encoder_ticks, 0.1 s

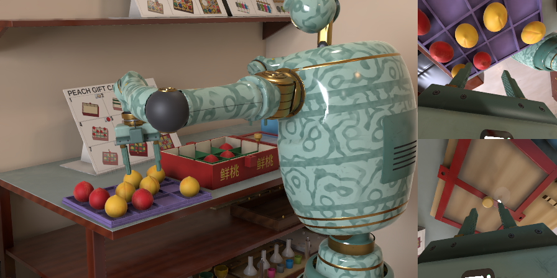R joints 112 41 -109 68 -108 96 -139, 626 -332 98, 0 0 -100, -71 -70 0, 46. L joints 114 92 -100 120 135 -114 22, 371 427 118, -9 -9 -99, -69 -72 12, 68. Torso joints 222. Base. Camera -762 1310 523, 69 -69 -22, -70 -71 0
3324,2516,808,2822,819,3143,471,46,3349,3096,913,3416,3581,748,2302,68,222,0,0,2048

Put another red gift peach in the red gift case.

3324,2516,808,2822,819,3143,471,46,3337,3109,904,3405,3552,773,2264,68,222,0,0,2048
